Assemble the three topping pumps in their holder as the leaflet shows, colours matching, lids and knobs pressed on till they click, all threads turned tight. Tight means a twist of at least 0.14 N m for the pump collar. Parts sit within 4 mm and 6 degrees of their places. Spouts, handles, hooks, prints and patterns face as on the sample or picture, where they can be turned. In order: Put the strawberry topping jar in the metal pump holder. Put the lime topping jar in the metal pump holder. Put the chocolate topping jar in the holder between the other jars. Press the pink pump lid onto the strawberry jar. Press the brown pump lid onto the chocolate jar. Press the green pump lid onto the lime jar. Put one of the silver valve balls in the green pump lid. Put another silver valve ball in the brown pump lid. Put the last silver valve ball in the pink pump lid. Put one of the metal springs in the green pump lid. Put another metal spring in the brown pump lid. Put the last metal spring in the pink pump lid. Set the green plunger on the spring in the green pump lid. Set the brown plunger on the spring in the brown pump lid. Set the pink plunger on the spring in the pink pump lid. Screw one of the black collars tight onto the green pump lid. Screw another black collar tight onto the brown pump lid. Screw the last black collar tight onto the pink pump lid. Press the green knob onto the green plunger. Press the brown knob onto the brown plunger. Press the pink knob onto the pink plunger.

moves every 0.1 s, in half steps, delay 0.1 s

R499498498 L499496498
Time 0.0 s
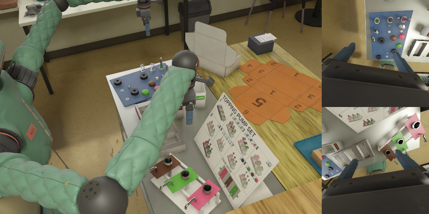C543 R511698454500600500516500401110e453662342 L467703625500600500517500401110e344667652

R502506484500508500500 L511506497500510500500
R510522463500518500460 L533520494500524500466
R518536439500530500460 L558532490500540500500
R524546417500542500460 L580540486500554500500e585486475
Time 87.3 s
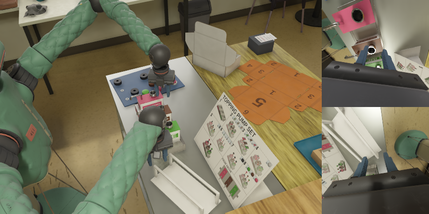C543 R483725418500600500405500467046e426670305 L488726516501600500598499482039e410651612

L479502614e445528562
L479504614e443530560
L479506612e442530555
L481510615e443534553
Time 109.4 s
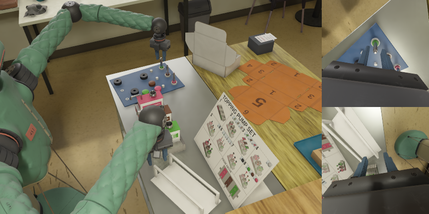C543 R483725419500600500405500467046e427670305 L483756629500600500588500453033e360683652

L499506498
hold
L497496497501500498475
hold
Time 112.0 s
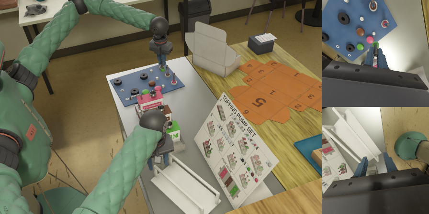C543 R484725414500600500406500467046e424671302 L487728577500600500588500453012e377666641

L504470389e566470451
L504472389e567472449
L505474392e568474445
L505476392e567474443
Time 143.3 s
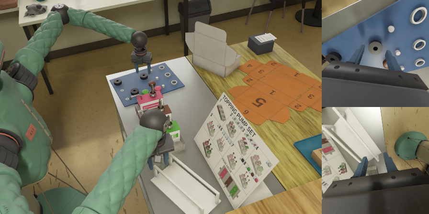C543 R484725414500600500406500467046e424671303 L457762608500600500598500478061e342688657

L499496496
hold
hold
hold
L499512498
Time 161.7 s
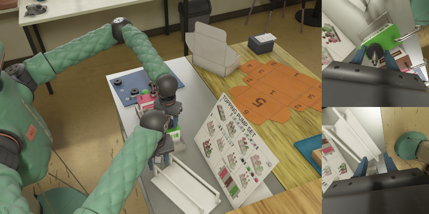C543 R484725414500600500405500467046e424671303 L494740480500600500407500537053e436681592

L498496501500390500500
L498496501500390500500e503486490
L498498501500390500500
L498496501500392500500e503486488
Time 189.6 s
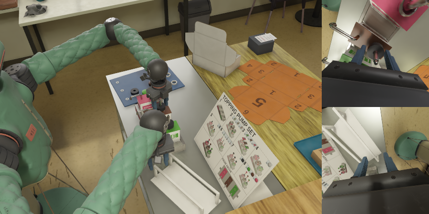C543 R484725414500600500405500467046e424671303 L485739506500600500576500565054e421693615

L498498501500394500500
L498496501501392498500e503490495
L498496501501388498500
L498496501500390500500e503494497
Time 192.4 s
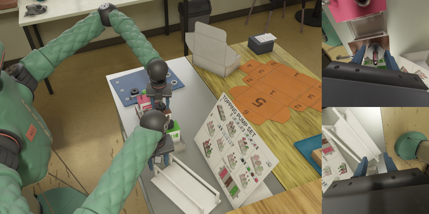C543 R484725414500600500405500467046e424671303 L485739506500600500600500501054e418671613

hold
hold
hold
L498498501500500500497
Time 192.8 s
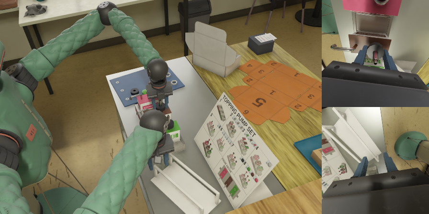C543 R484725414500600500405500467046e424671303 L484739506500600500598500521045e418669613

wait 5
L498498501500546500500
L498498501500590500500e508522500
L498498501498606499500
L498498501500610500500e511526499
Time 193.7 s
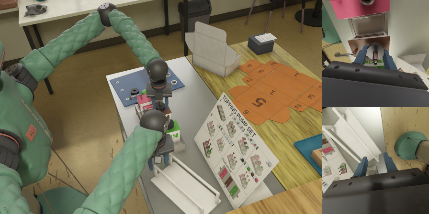C543 R484725414500600500405500467046e424671303 L484739506500600500599500488045e418671613

L498498501500610500500
L499500502500608500500e509522498
L499500502500610500500
L499500502500612500500
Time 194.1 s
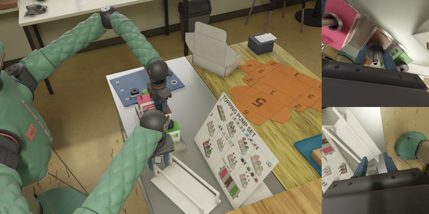C543 R484725414500600500405500467046e424671303 L484739506500600500561500421045e419675614

L498500501500612500500e509526498
L498500501500612500500
L498500501500612500500e509522496
L498500501500610500500
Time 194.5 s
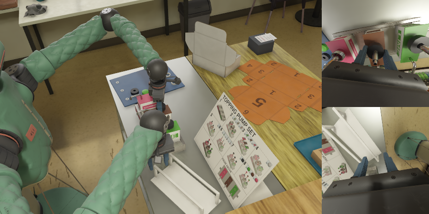C543 R484725414500600500406500467046e424671303 L484739506500600500483500401045e419679614

L498500499500608500500e510520494
L498500499499610502500
L498500499500610500500e510522494
L498500499498610499500
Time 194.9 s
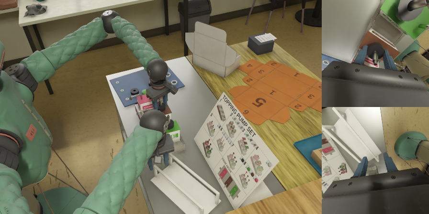C543 R484725414500600500406500467046e424671303 L485739506500600501417500445045e420683615

L498500501498612501500e507520496
L498500501500612500500
L496500499500610500500
L496500499500612500500e510520492
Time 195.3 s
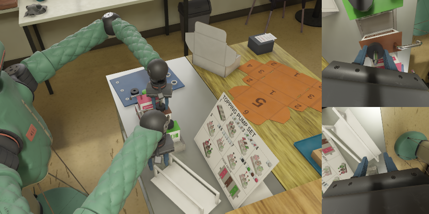C543 R484725414500600500405500467046e424671303 L485739506500600500401500512045e420686615

L498500501500608500500
L498500501500610500500e507518496
L498500501500610500500
L498500501500610500500e508516494
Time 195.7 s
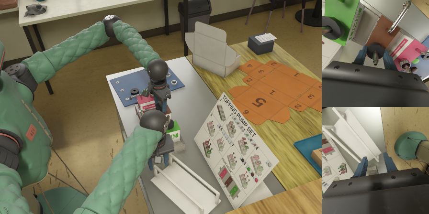C543 R484725414500600500405500467046e424671303 L485740506500600500450500587045e421689615

L498500501500608500500
L498502501500610500500e505514497
L498502501500610500500
L498502501500610500500
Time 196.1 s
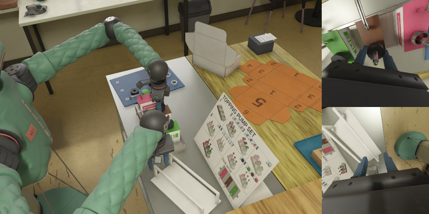C543 R484725414500600500405500467046e424671303 L485740506500600500529500596045e421691615

L498502501500590500510e505512497
L498500501500546500509
L498500501
hold
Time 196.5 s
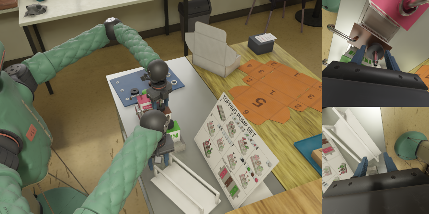C543 R484725414500600500406500467046e424671303 L485740506500600500579500562055e421692615

hold
hold
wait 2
L498496501501456498500
L498496501501410498500
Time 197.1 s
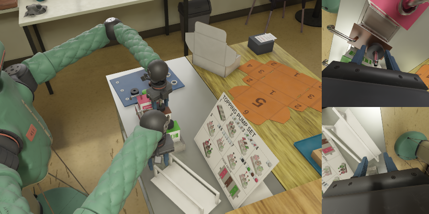C543 R484725414500600500405500467046e424671303 L485740506500600500579500562054e421692615

L498496501500390500500e503494497
L498498501498392499500
L498498501500390500500
L498498501500390500500e503494497
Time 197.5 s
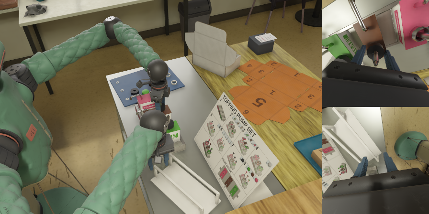C543 R484725414500600500406500467046e424671303 L485740506500600500518500598054e421691615

L499496502500390500500
L498494501500388500500
L498498501500390500500e506494491
L498498501500388500500
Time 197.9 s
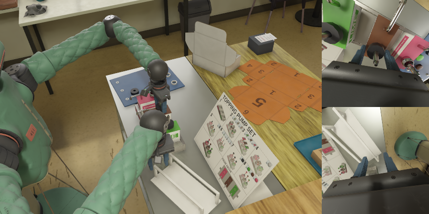C543 R484725414500600500405500467046e424671303 L485740506500600500441500581054e421689615

L498496501500390500500e503490495
L498496501500390500500
L498496501500390500500e504490493
L498500501500390500500
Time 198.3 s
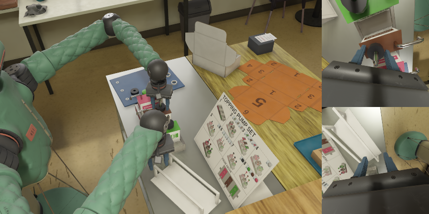C543 R484725414500600500405500467046e424671303 L485740506500600500401500512054e420686615

L498496501500390500500e504488493
L498496501500388500500
L498496501500390500500
L498498501500390500500e503492495
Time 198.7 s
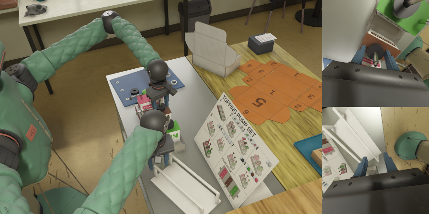C543 R484725414500600500406500467046e424671303 L485740506500600500423500436054e420682615

L498496501500390500500
L498496501500390500500e504488493
L498498501500388500500
L498498501500390500500e504488493
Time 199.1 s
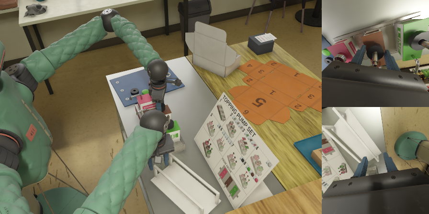C543 R484725414500600500405500467046e424671303 L485740506500600500494500400054e419679614

L498498501500388500500
L498496501501390498500e504488491
L498496501501390498500
L498496501500390500500e504488491
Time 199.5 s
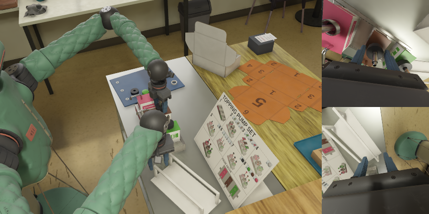C543 R484725414500600500405500467046e424671303 L485740506500600500568500427054e419676614

L498496501498390499500
L498498501498390499500e503482490
L498498501500408500488
L498496501500454500500
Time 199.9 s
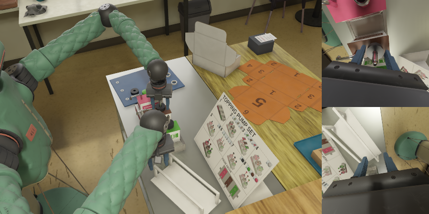C543 R484725414500600500405500467046e424671303 L485740506500600500600500500054e418671613

L498498501500488500500
hold
hold
L498498501500500500496
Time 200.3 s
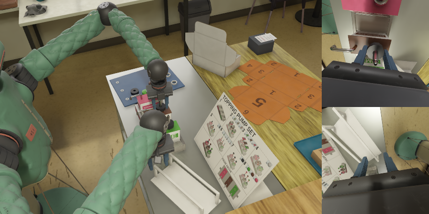C543 R484725414500600500405500467046e424671303 L485740506500600500598500521045e418670613

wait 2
L498498501500546500500
L498500501500590500500e511526499
L498500501500610500500
L498500501500610500500e508524500
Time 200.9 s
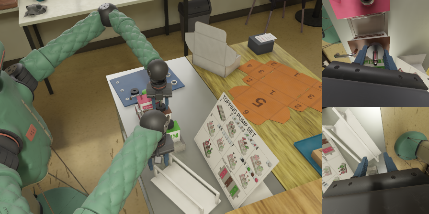C543 R484725414500600500405500467046e424671303 L485740506500600500599500489045e418672613

L498500501500608500500
L498500501500610500500
L498500501500610500500e509526498
L498500501500612500500
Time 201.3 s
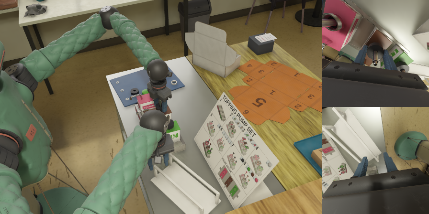C543 R484725414500600500405500467046e424671303 L484740506500600500560500420045e419676614

L498500501500612500500e509522496
L498500501500612500500
L498500499500612500500e509522496
L498500499500612500500
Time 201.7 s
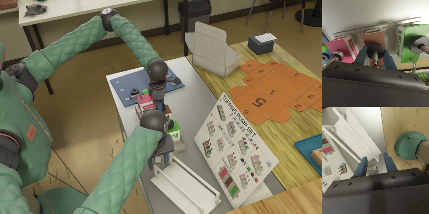C543 R484725414500600500406500467046e424671303 L484740506500600500483500401045e419680614

L498500499500610500500e509522496
L498500501500612500500
L498500501500612500500e507520498
L498500501500610500500
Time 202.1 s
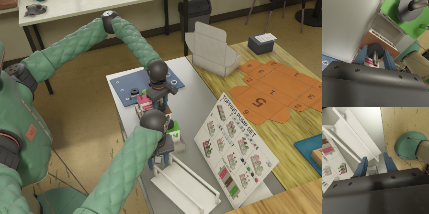C543 R484725414500600500406500467046e424671303 L485740506500600500417500445045e420683615

L498500499500610500500e510520492
L498500499500610500500
L498502499500612500500e507520498
L498502501500608500500
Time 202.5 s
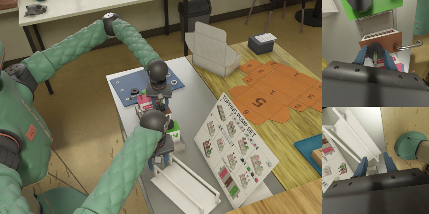C543 R484725414500600500405500467046e424671303 L485740506500600500403500524045e420686615

L498502501500610500500e507520496
L498502501500612500500
L498502501500610500500e508516494
L498502501500612500500
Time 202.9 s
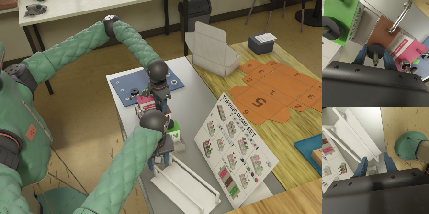C543 R484725414500600500405500467046e424671303 L485740506500600500450500586045e421689615

L498502501500610500500e508518494
L498502501500608500500
L498502501500608500500e508518494
L498502501500610500500
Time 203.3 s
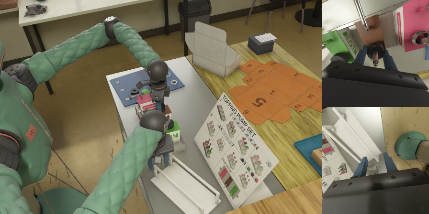C543 R484725414500600500405500467046e424671303 L485740506500600500529500596045e421692615

L498502501500590500510e505514497
L498502501500548500508
L498502501500514500500
hold
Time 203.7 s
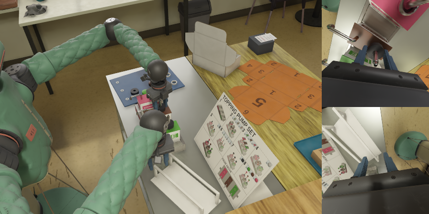C543 R484725414500600500405500467046e424671303 L485740506500600500579500562049e421693615

hold
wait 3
L498496501
hold
hold
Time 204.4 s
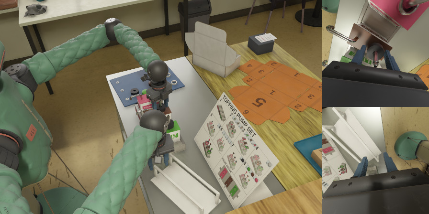C543 R484725414500600500405500467046e424671303 L485741506500600500579500562053e421693615

hold
L498496501500454500500
L498496501500406500500e503494497
L498496501500390500500
L498498501500388500500
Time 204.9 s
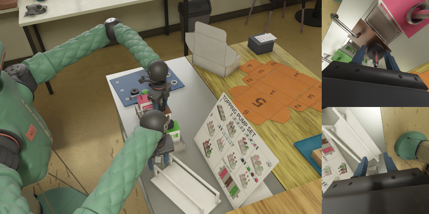C543 R484725414500600500406500467046e424671303 L485741506500600500554500584053e421692615

L498498501500384500500e503496497
L498498501501386498500
L498496501501386498500e503490495
L498498501500386500500
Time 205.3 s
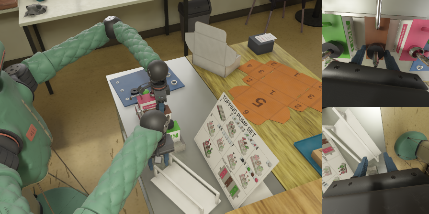C543 R484725414500600500405500467046e424671303 L485741506500600500474500597053e421690615

L498496501500386500500e503490495
L498498501500388500500
L498496501500386500500e503490495
L498496501500386500500
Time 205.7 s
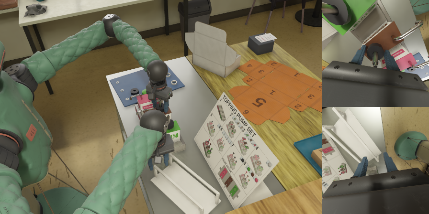C543 R484725414500600500405500467046e424671303 L484741506500600500416500554053e420687615

L498496501500386500500e503490495
L498498501500384500500
L498496501500388500500e503492495
L498498501500388500500
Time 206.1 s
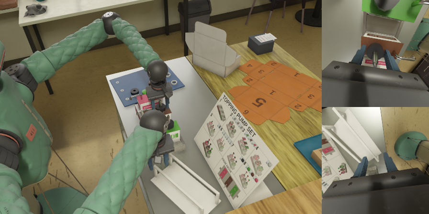C543 R484725414500600500405500467046e424671303 L484740506500600500407500463053e420684615

L498496501500388500500e503492495
L498496501498386499500
L498496501498388499500e504490493
L498498501500386500500
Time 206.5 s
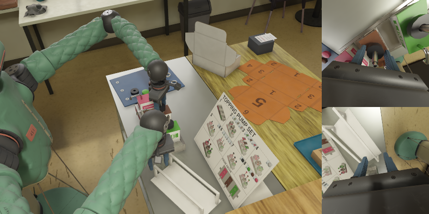C543 R484725414500600500406500467046e424671303 L484740506500600500465500406053e419681615

L498496501500386500500e504486491
L498498501500388500500
L498496501500388500500e504486491
L498496501500394500488
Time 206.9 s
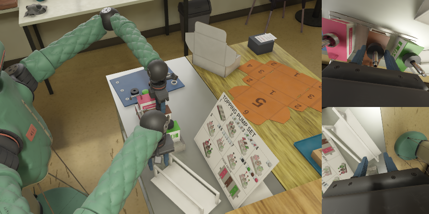C543 R484725414500600500405500467046e424671303 L484740506500600500546500411053e419677614

L498498501500434500500
L498498501500474500500
hold
hold
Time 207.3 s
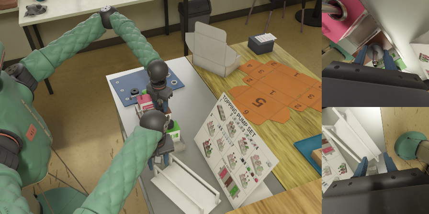C543 R484725414500600500405500467046e424671303 L484740506500600500584500445045e419675614

hold
L498498501500546500500e507510496
L498498501500590500500
L498498501500610500500e509524498
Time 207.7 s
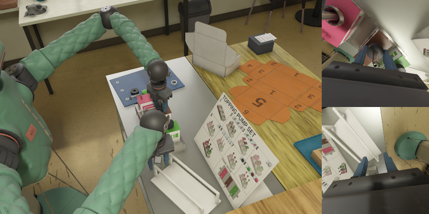C543 R484725414500600500406500467046e424671303 L484740506500600500570500428045e419675614

L498498501498610499500
L498498501498608499500e509526496
L498498501500610500500
L498498501500608500500e510520494
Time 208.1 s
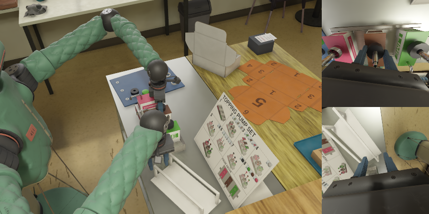C543 R484725414500600500405500467046e424671303 L484740506500600500506500400045e419679614

L498498501500610500500
L498498501498612499500e507518496
L498498499498612499500
L498498499500610500500
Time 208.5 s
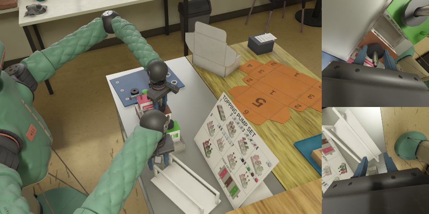C543 R484725414500600500406500467046e424671303 L484741506500600500424500434045e420682615

L498498501500608500500e507520498
L498498501500608500500
L498498501500610500500
L498498501499610502500e510520492
